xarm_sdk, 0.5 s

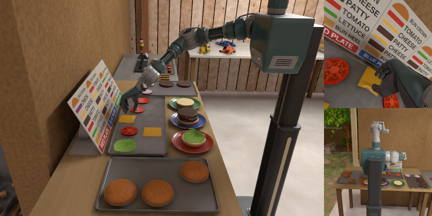R 669 -91 56, 2 0 -100, 99 -10 2, 23, tips 15 28 124, 21 66 125, 4 66 125, -13 65 122, -29 67 109. Base. Camera 517 1080 639, -1 -90 -43, -100 0 2
arm.set_servo_cartesian([668.6, -91.5, 55.7, 179.1, 0.0, 84.1])
arm.set_gripper_position(201)
arm.move_thumb(14.6, 28.5, 124.5)
arm.move_index(21.1, 66.1, 125.3)
arm.move_middle(4.1, 66.2, 125.0)
arm.move_ring(-12.6, 65.1, 121.9)
arm.move_little(-28.6, 67.3, 109.4)
base.move(0.0, 0.0, 0.0)

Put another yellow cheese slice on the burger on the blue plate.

arm.set_servo_cartesian([669.1, -94.9, 16.0, 179.2, 0.4, 84.9])
arm.set_gripper_position(372)
arm.move_thumb(14.7, 18.2, 124.4)
arm.move_index(21.1, 75.1, 125.2)
arm.move_middle(4.1, 74.9, 125.0)
arm.move_ring(-12.6, 75.8, 122.0)
arm.move_little(-28.0, 77.7, 109.4)
base.move(0.0, 0.1, 0.0)
